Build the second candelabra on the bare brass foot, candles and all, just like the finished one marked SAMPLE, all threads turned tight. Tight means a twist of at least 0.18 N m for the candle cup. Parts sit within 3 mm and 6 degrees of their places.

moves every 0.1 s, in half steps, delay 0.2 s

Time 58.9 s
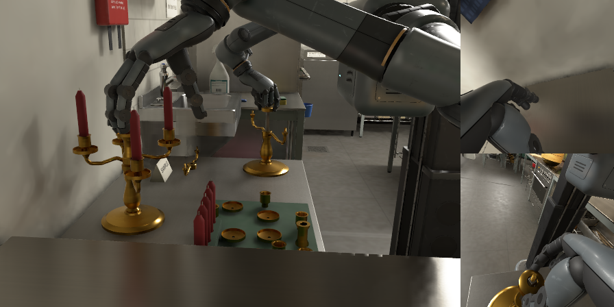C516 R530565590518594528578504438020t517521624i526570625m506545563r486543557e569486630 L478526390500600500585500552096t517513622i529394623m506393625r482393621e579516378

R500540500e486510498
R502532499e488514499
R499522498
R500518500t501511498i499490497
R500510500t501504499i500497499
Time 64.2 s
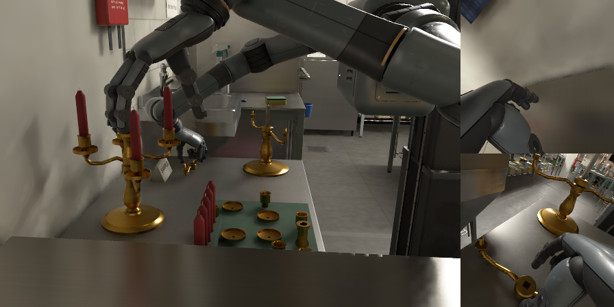C516 R469610591495597525600503505030t517514624i526578625m506544575r487540566e522523588 L478526390500600500585500552096t517513622i529394623m506393625r482393621e579516378

R502508504t500506499i499495499
R501502502t500499500i500501500
hold
Rt500501501i500499501
Rt500508500i499492500
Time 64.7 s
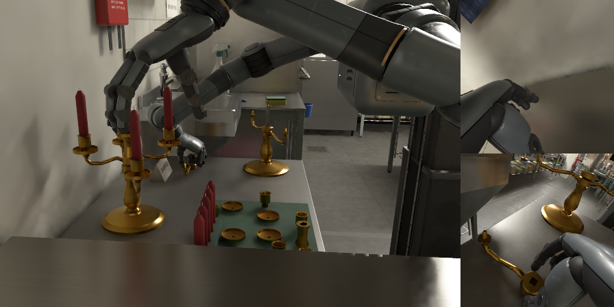C516 R468613592495597526600504505026t517518623i526575625m506544575r487540566e522524587 L478526390500600500585500552096t517513622i529394623m506393625r482393621e579516378

R500500500t500502500i500496500
Rt500507499i499494499m500499499r500500499
Rt501513497i499489497m500500497r500500497
Rt502520495i499483495
Rm500500497r500500497
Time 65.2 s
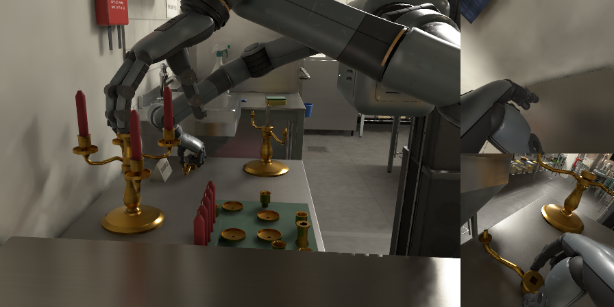C516 R468613592495597526600504505016t517524623i525568624m506544573r487540565e522524587 L478526390500600500585500552096t517513622i529394623m506393625r482393621e579516378

Rm500500497r500500497
Ri499484495m500500497r500500497
Rm500500497r500500497
Rm500500497r500500497
hold
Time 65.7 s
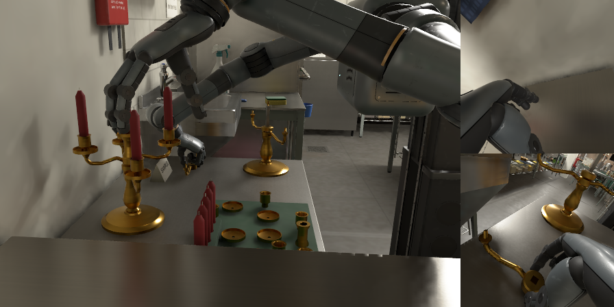C516 R468613592495597526600504505014t516525623i525568624m506544569r487540561e522524587 L478526390500600500585500552096t517513622i529394623m506393625r482393621e579516378

Rm500500497r500501498
hold
hold
R500494500m500501498r500501499
R500488500
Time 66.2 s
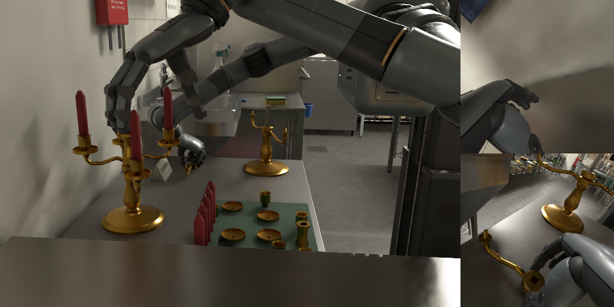C516 R468613592495597526600504505014t516525623i525568624m506544565r487541558e522524587 L478526390500600500585500552096t517513622i529394623m506393625r482393621e579516378

R500482500
R502478499e497480512
R500472500500502500500
R500466500500504500500
R502462499500506500500
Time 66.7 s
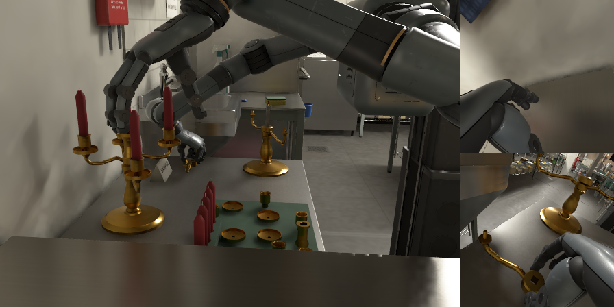C516 R468608592495597526600504505015t516525623i525568624m506545563r487542557e522521590 L478526390500600500585500552096t517513622i529394623m506393625r482393621e579516378

R504460498500506500500
R506454499500506500500
R511450499500508500500
R513444500500510500500
R517442499501512497500t505517496r500501500
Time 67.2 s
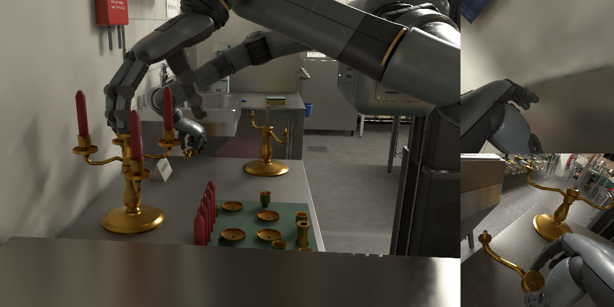C516 R469598592496597526600504500015t515525623i525568624m506545563r487542557e523516595 L478527390500600500585500552096t517513622i529394623m506393625r482393621e579516378

R522440496499514498500e512462530
R527438496500516500500
R537434498500520500500
R543434498499522498500
R549434497499526498500
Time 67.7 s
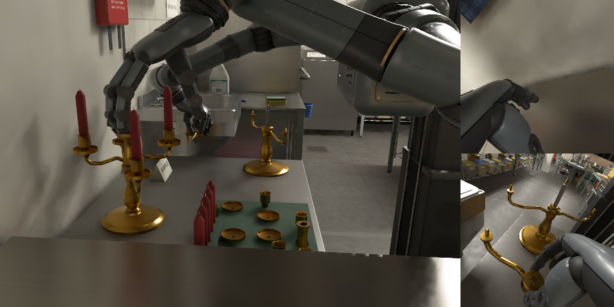C516 R475582591499596527599504487015t517525623i525568624m506545563r486543557e527506604 L478527390500600500585500552096t517513622i529394623m506393625r482393621e579516378

R557434496499528498500
R566434494499532498500
R572436493499536498500e558454544
R576442493499536498500
R579448494499536498500
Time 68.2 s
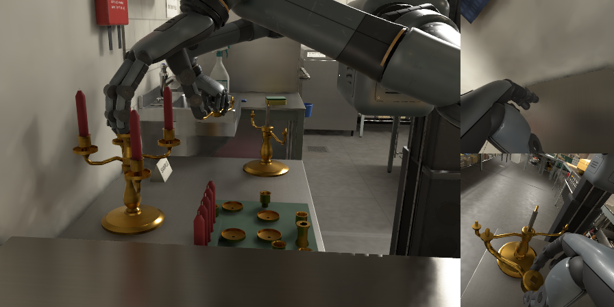C516 R493563590507596525591504459015t517525623i525568624m506545563r486543557e542493619 L478526390500600500585500552096t517513622i529394623m506393625r482393621e579516378

R577454495499536498500
R577458495499538498500
R576464493499538498500
R574470494499538498500
R568476495499536498500
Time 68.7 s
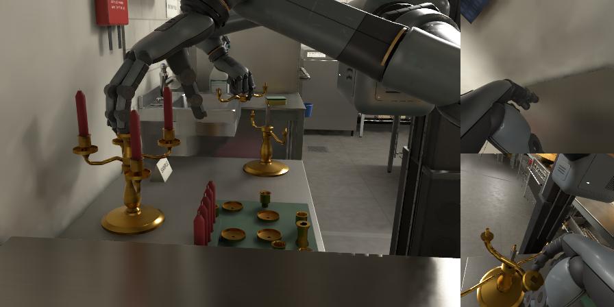C516 R514551589515596522572504431015t517525623i525568624m506545563r486543557e563484628 L478527390500600500585500552096t517513622i529394623m506393625r482393621e579516378

R562482496499536498500
R545490497497532499500
R528496498497526499500
R513502499499514498500
R504504498
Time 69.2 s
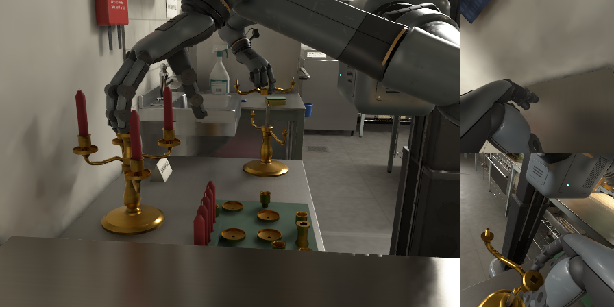C516 R528547588521596516548504413015t517525623i525568624m506545563r486543557e582477630 L478526390500600500585500552096t517513622i529394623m506393625r482393621e579516378

hold
R500502500t502517496
hold
hold
R500500500
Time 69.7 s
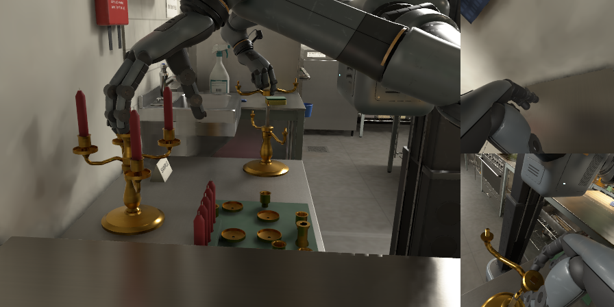C516 R529548587522596515547503412015t517525623i525568624m506545563r486543557e582477630 L478527390500600500585500552096t517513622i529394623m506393625r482393621e579516378

hold
hold
hold
R502498504
R504498509
R504502514499500503500
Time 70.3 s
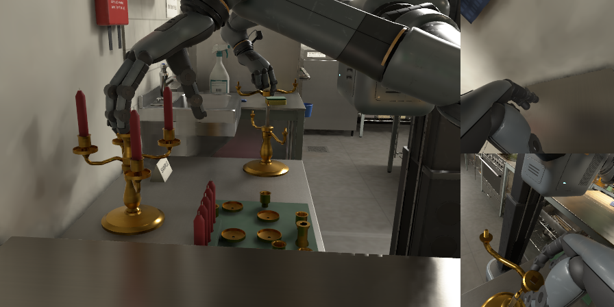C516 R529548588522596515547503412015t516525623i525568624m506545563r486543557e582478630 L478526390500600500585500552096t517513622i529394623m506393625r482393621e579516378

R505506515
R504512514
R502516510
R503520505500498500500
R501520502
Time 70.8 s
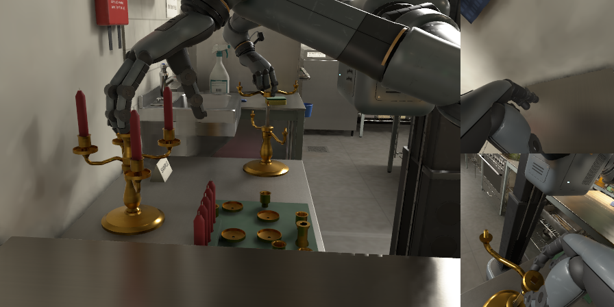C516 R530550591521597515547503412015t516525623i525568624m506545563r486543557e584477630 L478526390500600500585500552096t517513622i529394623m506393625r482393621e579516378

R500516500
R500512500
R502510499
R502508499
hold
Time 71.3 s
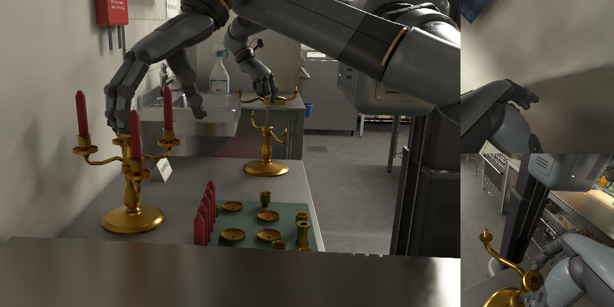C516 R530555592521597515548503412015t516525623i525568624m506545563r486543557e583478630 L478526390500600500585500552096t517513622i529394623m506393625r482393621e579516378

hold
R499498498
hold
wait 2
R500502500
R500506500
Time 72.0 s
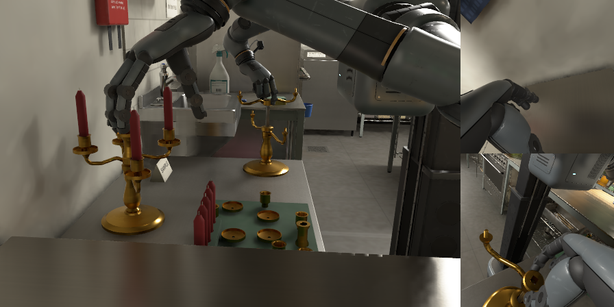C516 R530556592521597515548503412015t516525623i525568624m506545563r486543557e582479630 L478526390500600500585500552096t517513622i529394623m506393625r482393621e579516378

R500508500
R500506500
R500504500501500502500
hold
Rt504517496i498483495
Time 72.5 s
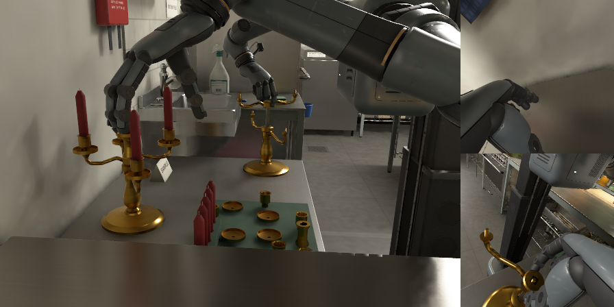C516 R530558592520597515548504412015t516525623i525568624m506545563r486543557e582479630 L478526390500600500585500552096t517513622i529394623m506393625r482393621e579516378

R500498500
R500500500
R500508500
R500518500
R500530500
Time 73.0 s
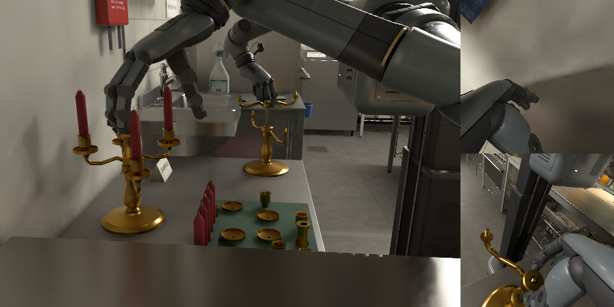C516 R530559592520597515548504412015t517525623i525568624m506545563r486543557e582479630 L478526390500600500585500552096t517513622i529394623m506393625r482393621e579516378

R500540500
R500540500
R500538500
R500530500
R502526499
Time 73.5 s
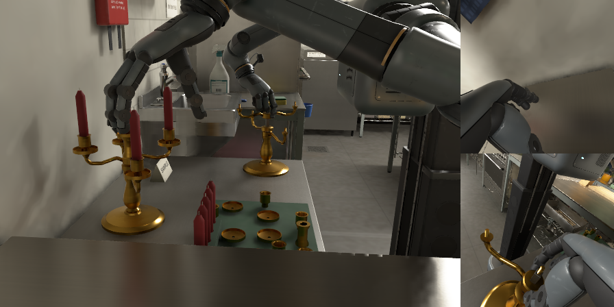C516 R530568592520597515548504412015t517525623i525568624m506545563r486543557e579482631 L478526390500600500585500552096t517513622i529394623m506393625r482393621e579516378

R500518500
R500512500
R500506500
hold
hold
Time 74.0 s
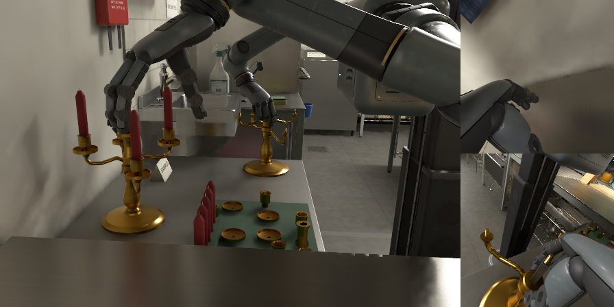C516 R530574592520597515548504412015t517525623i525568624m506545563r486543557e576484631 L478526390500600500585500552096t517513622i529394623m506393625r482393621e579516378

R502500499500498500500
R502500499500496500500
hold
Rt503513497i499487497
Rt501504499i500496499
Rt500499500i500501500
Rt500499500i500501500
Rt500499500i500502500
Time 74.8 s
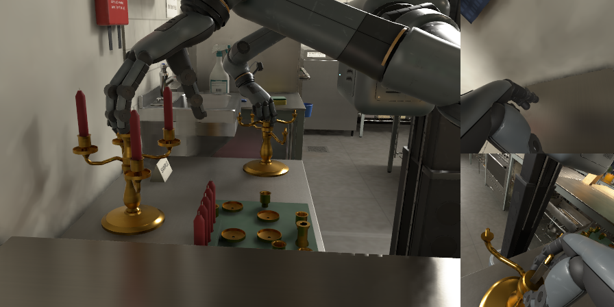C516 R530574592520597516549504413018t517523624i526570625m506545563r486543557e576484631 L478526390500600500585500552096t517513622i529394623m506393625r482393621e579516378

Rt500498500i500502500
Rt500493500i500506500m500499502r500499501
Rt500493500m500499506r500499505
Rt500495500i500503500r500498506
Rt500499500m500500506r500498506
Rm500500506r500499505
Rm500500505
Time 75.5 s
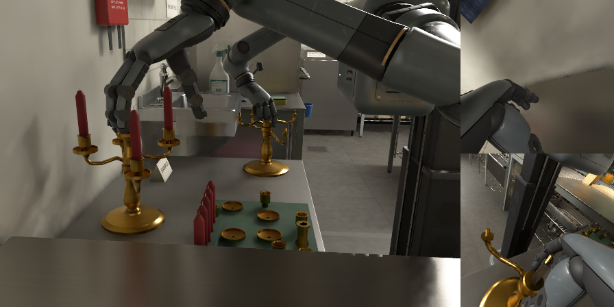C516 R530574592520597516549504413027t517516624i526576625m506544568r487541561e576484631 L478526390500600500585500552096t517513622i529394623m506393625r482393621e579516378

Rr500500502
hold
Rm500500501r500500501
R500496500
R500468500
R500444500
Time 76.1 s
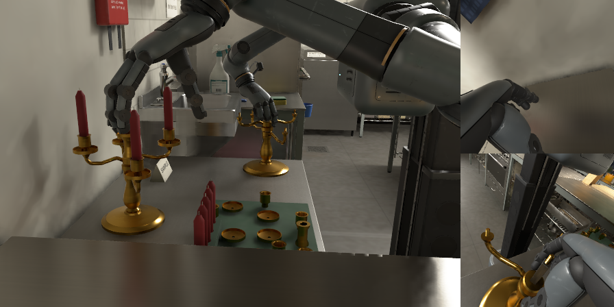C516 R530574592520597516549504413027t517517624i526576625m506544574r487540566e576484631 L478526390500600500585500552096t517513622i529394623m506393625r482393621e579516378

R500456500
hold
hold
hold
hold
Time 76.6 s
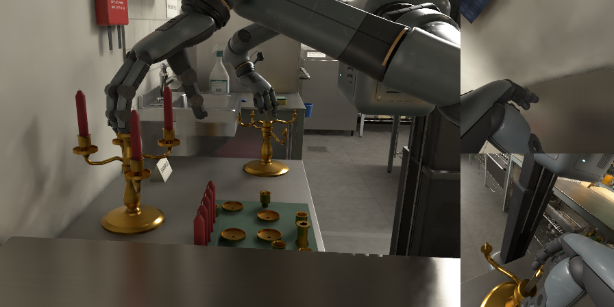C516 R530566591520597516549504413026t517517624i526576625m506544575r487540567e579481630 L478526390500600500585500552096t517513622i529394623m506393625r482393621e579516378

hold
Rt500497500i500505501m500500504
Rt500488501i501512502m500505522
Rt500478500i502522500m500529542
Rt500476498i502522498m500552541
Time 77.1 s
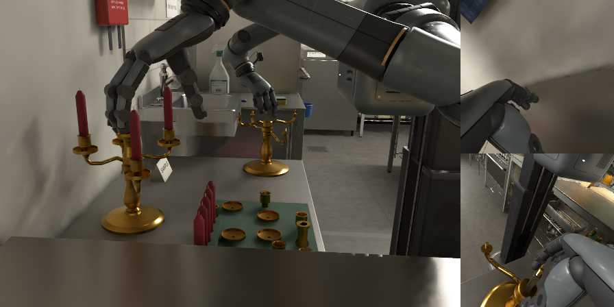C516 R530566592520597516549504413030t517515624i526579626m506544578r487540567e579481630 L478526390500600500585500552096t517513622i529394623m506393625r482393621e579516378

Rt500482497m500551524
Ri501509498m500536507
Rm500517501
hold
hold
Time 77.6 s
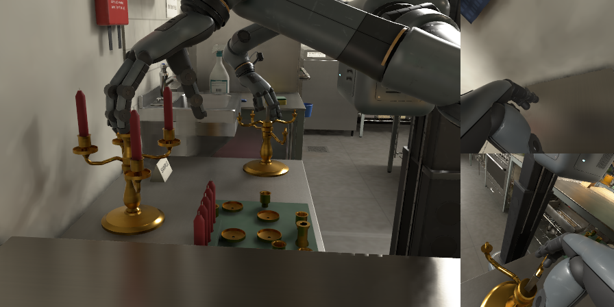C516 R530566592520597516549504413096t517488622i529604624m506600625r487540567e579481630 L478526390500600500585500552096t517513622i529394623m506393625r482393621e579516378

hold
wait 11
R498498490498498501500
R495498476498496501500t500509502i500497501m500497500
R490500454497496503500t500515502i499492502m500492500
R484504437497496503500t500517501i499489501m500489499e466508498
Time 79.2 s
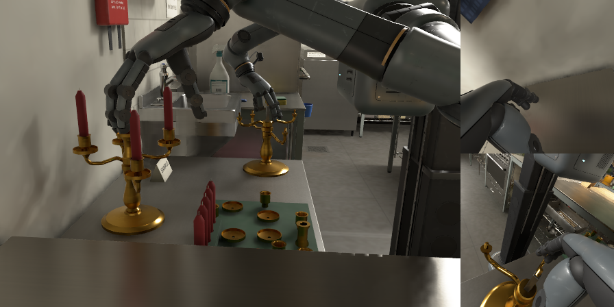C516 R530566591519597515550504413096t517487622i529606623m506607625r487540567e579482630 L478526390500600500585500552096t517513622i529394623m506393625r482393621e579516378

R482506418497494503500t500512500i499487500m500489499e448508493
R482508403495494504500t500511500i499490500m500488500e441516492
R483510396495494504500t500509500i499489500m500487500
R487512396495494504500t500509500i499489500m500488500
R491514394496494506500i499490500m500489500
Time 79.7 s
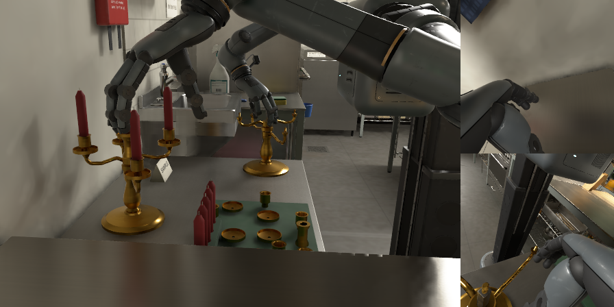C516 R525567572516598514554503416067t517507624i528590625m506592624r487540567e568485629 L478526390500600500585500552096t517513622i529394623m506393625r482393621e579516378

R493514393494496505500t500505500i500501500m500499500
R497514393494496505500t500499500i500498500m500499500e429526466
R500516394495496504500t501500500i500497500m500498500e429524460
R504516395495494504500t500506499i499493499m500494499r500500498e427528452
R507516396494494505500t500499500i500499500m500500501r500501500
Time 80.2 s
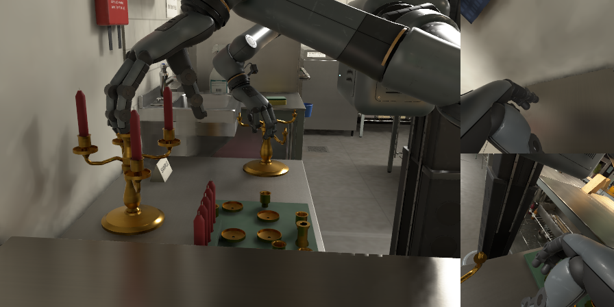C516 R523571543512599511558502419048t517517624i527581625m506581624r487540567e548493623 L478527390500600500585500552096t517513622i529394623m506393625r482393621e579516378

R511518396494496505500t500499500i500501500m500500501r500500501
R514520397495496504500i500501500r500500501
R518520395495494504500e441530428
R520520396494494505500m500499499e447526423
R523520397494496505500e454524424
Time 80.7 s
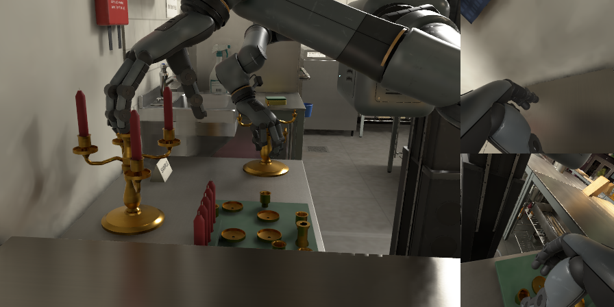C516 R525576514508599509562502422044t517516623i526577625m506578625r487540567e529501607 L478526390500600500585500552096t517513622i529394623m506393625r482393621e579516378

R526522398494496505500e460528417
R529524401494494505500e467532414
R534524401494494505500e473530413
R535526404493496503500e481528416
R535530409493496503500e487526415
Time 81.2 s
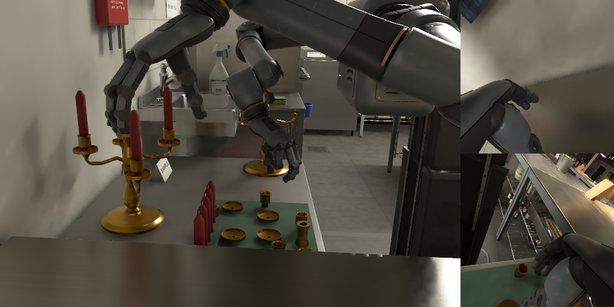C516 R532582486504600505567501425044t517516623i526577625m506577624r487540567e517509585 L478526390500600500585500552096t517513622i529394623m506393625r482393621e579516378

R533532423495494504500e495528427
R529530438495496504500e501528440
R519528460495496503500e504522461
R508522479495498503500
R503514492
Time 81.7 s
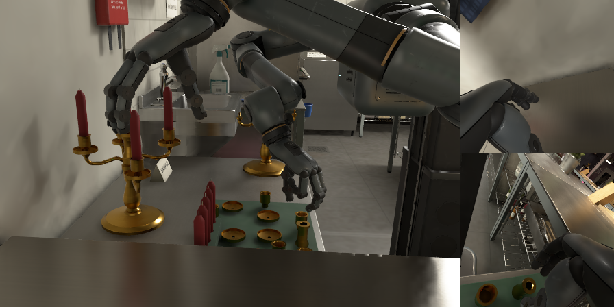C516 R542590462501600501570500429044t517516623i526577625m506577624r487540567e514517561 L478527390500600500585500552096t517513622i529394623m506393625r482393621e579516378

hold
hold
hold
R500508500
R498516501
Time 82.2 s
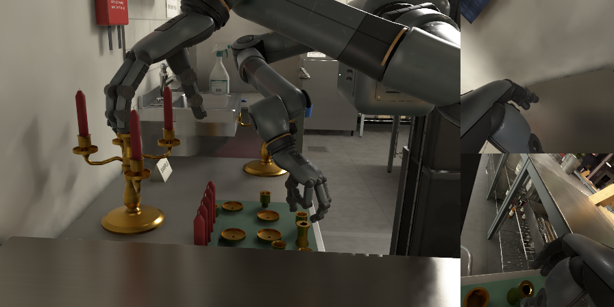C516 R542593461500600499571500429044t517516623i526577625m506577624r487540567e514518560 L478527390500600500585500552096t517513622i529394623m506393625r482393621e579516378

R498528501
R500536500
R501536502
R501532502
R500524500t500505500i500498500m500498500r500500499
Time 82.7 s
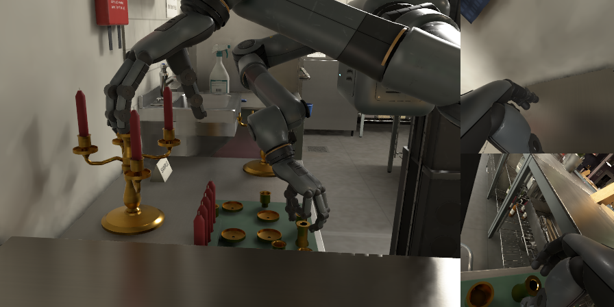C516 R542600461500600499571500429044t517516623i526577625m506577624r487540567e515521559 L478526390500600500585500552096t517513622i529394623m506393625r482393621e579516378

R500516500t500502500i500499500m500499500r500499500
R500508500t500505500i500497500m500498500r500500499
Rt500499500i500499500m500500501r500500501
hold
Rt500502500i500498500m500498500
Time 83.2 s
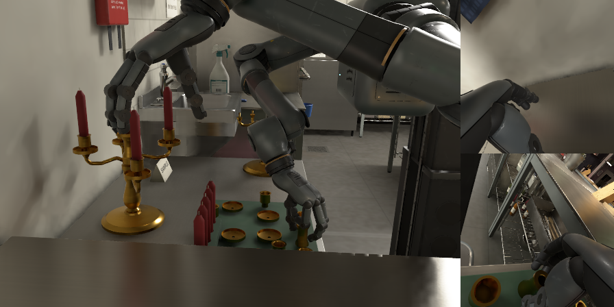C516 R542604461500600499571500429039t517519623i526574625m506575625r487540567e516524559 L478526390500600500585500552096t517513622i529394623m506393625r482393621e579516378

Rt500508500i499492500m500492500
Rt500511500i499488500m500487500
Rt500511500i499488500m500487500r500500499
Rt500510500i499495500m500494499
Rt500497500i500495500m500495500
Rt500503498i500497499m500497498
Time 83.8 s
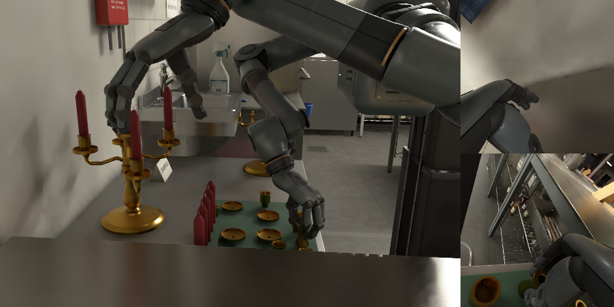C516 R542604461500600499571500429016t517529624i525562625m506562625r487540567e516524559 L478526390500600500585500552096t517513622i529394623m506393625r482393621e579516378

Rt501510496i500495498m500494497r500500497
Rt501516495i500495498m500494497
Ri500495498r500500497
Rt501514496i499493498m500494498r500500497
Rm500493497r500500497
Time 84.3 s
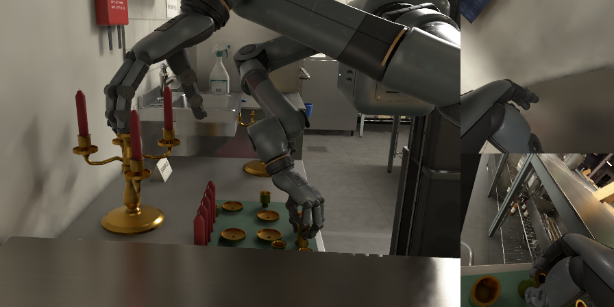C516 R542604461500600499571500429013t517531623i525561624m506560624r487540563e516524559 L478527390500600500585500552096t517513622i529394623m506393625r482393621e579516378

Rr500500497
Rr500500497
hold
R500498500r500501498
R500488500
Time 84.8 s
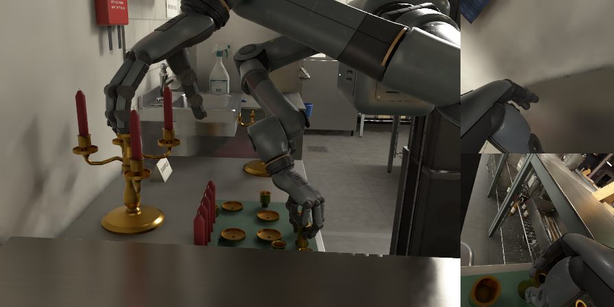C516 R542604461500600499571500429013t517531623i525560624m506560624r487540559e516524559 L478526390500600500585500552096t517513622i529394623m506393625r482393621e579516378

R501476502
R498460505r500501499
R493446514
R483436534e488458541
R475432556e491452557
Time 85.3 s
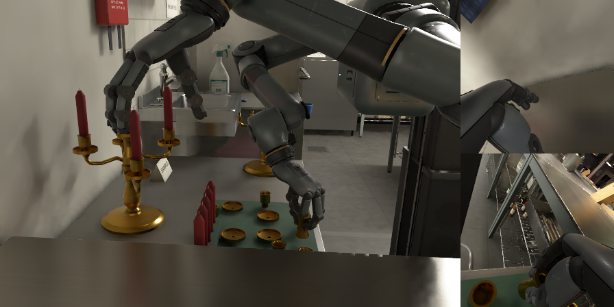C516 R542598461499600499571500429013t517531623i525560624m506560624r487542557e516522560 L478527390500600500585500552096t517513622i529394623m506393625r482393621e579516378

R467432572
R465436582
R466444588
R468448592
R469452596
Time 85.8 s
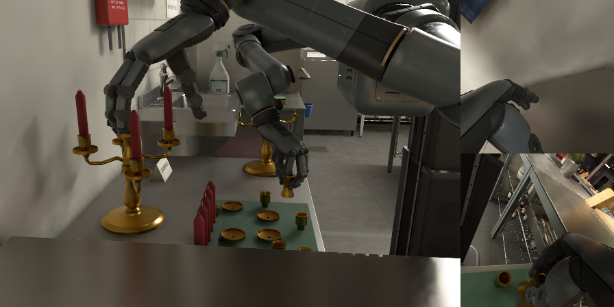C516 R533579481499600498571500429013t517531623i525560624m506560624r487542557e516509583 L478526390500600500585500552096t517513622i529394623m506393625r482393621e579516378

R470454597e540462583
R473456603e549460583
R477458603e557462580
R481460601e562466573
R481462603e569466569
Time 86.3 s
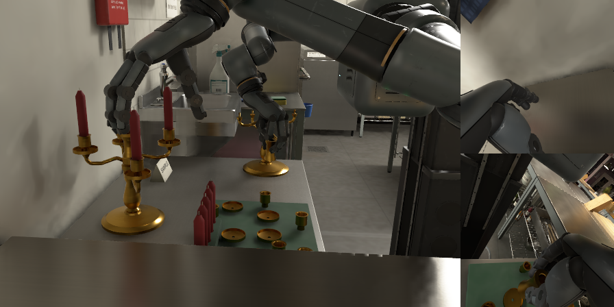C516 R525567508499600498571500429013t517531623i525560624m506560624r487542557e529499607 L478527390500600500585500552096t517513622i529394623m506393625r482393621e579516378

R487464605e576468564
R491464605e578464554
R494466606e581464546
R497468607e585464540
R500468610
